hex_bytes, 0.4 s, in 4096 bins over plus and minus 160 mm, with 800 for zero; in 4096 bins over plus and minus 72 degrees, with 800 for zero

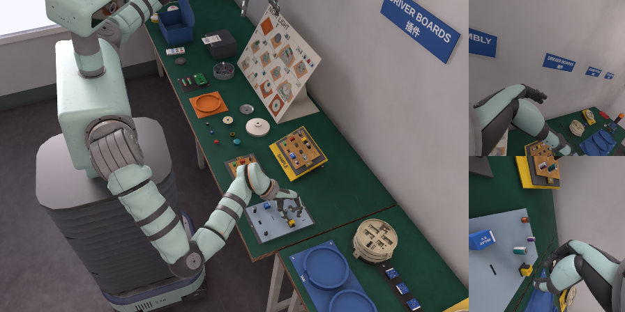R 168 1002 604, 27 82 -51, 91 -5 40, 14, tips 13 21 105, 13 59 105, 5 37 62. L 69 561 1014, 19 44 -88, -98 -1 -22, 81, tips 13 10 103, 18 -89 104, 3 -89 105. Base. Camera 1056, -1 76 65, 100 1 0

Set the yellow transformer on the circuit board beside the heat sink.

8AD7F78DA800800800D21800800800800800800800800800800800800800800800000800800800800800800800800800800800800
